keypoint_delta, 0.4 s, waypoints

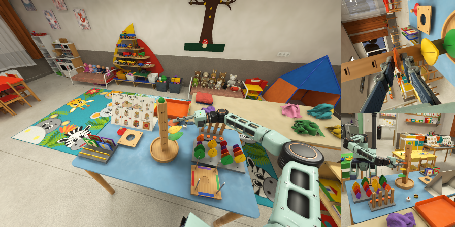R 36 509 520, -98 21 3, 21 98 6, 20. Base. Camera 793, 0 64 77, 100 0 0

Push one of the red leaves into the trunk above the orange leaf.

R516496500500500500500500500 B500500500
